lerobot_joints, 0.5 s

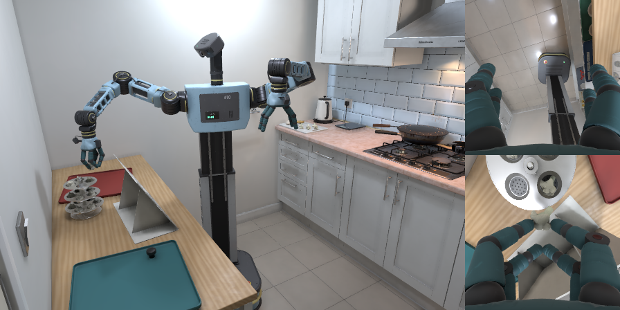R joints 55 131 -82 107 -73 65 2, 187 -608 254, 0 0 -100, -88 47 0, 18, tips 18 -17 131, 19 17 131, -19 8 128, -19 -7 128. L joints 122 32 -105 79 -64 98 -45, 514 162 458, 0 0 -100, 0 -100 0, 112, tips 19 66 131, 19 -66 131, -19 -66 131, -19 66 131. Torso joints 873. Base. Camera 1647 -243 760, -93 18 -33, 20 98 -3
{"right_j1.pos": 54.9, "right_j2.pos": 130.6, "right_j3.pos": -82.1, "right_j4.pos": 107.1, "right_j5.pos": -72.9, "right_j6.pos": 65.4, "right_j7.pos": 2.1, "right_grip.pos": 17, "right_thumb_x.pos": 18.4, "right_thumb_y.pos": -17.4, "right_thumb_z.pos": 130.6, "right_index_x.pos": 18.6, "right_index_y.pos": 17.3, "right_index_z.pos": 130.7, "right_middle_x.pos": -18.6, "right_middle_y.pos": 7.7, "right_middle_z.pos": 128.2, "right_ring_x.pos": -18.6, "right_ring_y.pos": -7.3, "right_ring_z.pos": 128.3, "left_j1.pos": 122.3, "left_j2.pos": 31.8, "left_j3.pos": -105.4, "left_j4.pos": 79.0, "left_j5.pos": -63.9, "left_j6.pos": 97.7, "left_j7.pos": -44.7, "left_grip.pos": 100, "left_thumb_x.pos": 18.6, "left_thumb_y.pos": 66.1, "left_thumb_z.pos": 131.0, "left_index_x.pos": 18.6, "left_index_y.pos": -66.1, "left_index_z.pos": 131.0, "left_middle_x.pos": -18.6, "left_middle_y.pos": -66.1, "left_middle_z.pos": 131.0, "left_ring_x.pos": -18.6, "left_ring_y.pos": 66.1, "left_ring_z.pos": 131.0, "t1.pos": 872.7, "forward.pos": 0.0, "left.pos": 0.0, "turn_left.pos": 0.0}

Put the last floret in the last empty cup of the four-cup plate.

{"right_j1.pos": 55.5, "right_j2.pos": 120.2, "right_j3.pos": -84.6, "right_j4.pos": 92.5, "right_j5.pos": -72.8, "right_j6.pos": 64.8, "right_j7.pos": -15.8, "right_grip.pos": 3, "right_thumb_x.pos": 18.4, "right_thumb_y.pos": -11.4, "right_thumb_z.pos": 129.6, "right_index_x.pos": 18.6, "right_index_y.pos": 6.5, "right_index_z.pos": 126.8, "right_middle_x.pos": -18.6, "right_middle_y.pos": 7.1, "right_middle_z.pos": 128.0, "right_ring_x.pos": -18.6, "right_ring_y.pos": -6.7, "right_ring_z.pos": 128.1, "left_j1.pos": 122.4, "left_j2.pos": 32.1, "left_j3.pos": -105.4, "left_j4.pos": 79.3, "left_j5.pos": -63.9, "left_j6.pos": 97.7, "left_j7.pos": -44.7, "left_grip.pos": 100, "left_thumb_x.pos": 18.6, "left_thumb_y.pos": 66.1, "left_thumb_z.pos": 131.0, "left_index_x.pos": 18.6, "left_index_y.pos": -66.1, "left_index_z.pos": 131.0, "left_middle_x.pos": -18.6, "left_middle_y.pos": -66.1, "left_middle_z.pos": 131.0, "left_ring_x.pos": -18.6, "left_ring_y.pos": 66.1, "left_ring_z.pos": 131.0, "t1.pos": 872.8, "forward.pos": 0.1, "left.pos": 0.0, "turn_left.pos": 0.0}
